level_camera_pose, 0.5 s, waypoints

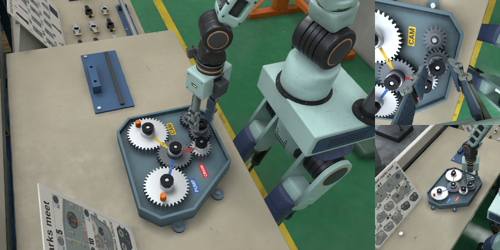R 90 727 653, 0 100 0, 71 -1 70, 45. Base. Camera 828, 5 75 65, 100 -7 0
R522682413500600500571499570045 B500500500

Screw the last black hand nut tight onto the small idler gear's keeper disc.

R522682413500600500571500570040
